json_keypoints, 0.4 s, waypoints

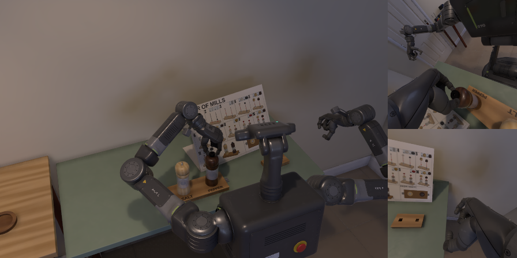R 371 -472 175, 12 38 -92, 95 -30 0, 29, tips 16 17 107, 16 77 107, 6 43 74, -10 40 66, -21 40 59. L 418 24 193, 0 0 -100, 51 86 0, 10, tips 15 -28 124, 16 -61 126, 7 -45 62, -10 -42 56, -22 -41 51. Base. Camera -531 452 1164, 73 -27 -63, -36 -93 -2
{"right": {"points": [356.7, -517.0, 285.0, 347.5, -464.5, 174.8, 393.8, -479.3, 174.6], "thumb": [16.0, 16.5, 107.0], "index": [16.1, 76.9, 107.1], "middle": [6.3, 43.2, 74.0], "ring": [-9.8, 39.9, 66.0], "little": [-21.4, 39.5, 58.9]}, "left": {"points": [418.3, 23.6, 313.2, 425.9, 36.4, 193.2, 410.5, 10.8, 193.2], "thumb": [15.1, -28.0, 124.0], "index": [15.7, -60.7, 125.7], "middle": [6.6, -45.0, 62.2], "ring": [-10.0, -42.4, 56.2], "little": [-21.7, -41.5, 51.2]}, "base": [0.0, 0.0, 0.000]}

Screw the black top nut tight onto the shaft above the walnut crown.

{"right": {"points": [356.9, -517.0, 284.9, 347.9, -464.6, 174.7, 394.1, -479.3, 174.5], "thumb": [15.9, 16.1, 106.8], "index": [16.1, 77.0, 107.1], "middle": [6.3, 43.4, 73.3], "ring": [-9.8, 40.0, 65.6], "little": [-21.2, 39.5, 58.7]}, "left": {"points": [417.8, 24.4, 314.2, 426.0, 29.9, 194.2, 408.9, 19.5, 194.2], "thumb": [15.9, -44.0, 119.2], "index": [18.5, -43.7, 119.6], "ring": [-10.5, -42.0, 56.7], "little": [-21.3, -41.5, 51.2]}, "base": [0.0, -0.1, 0.000]}
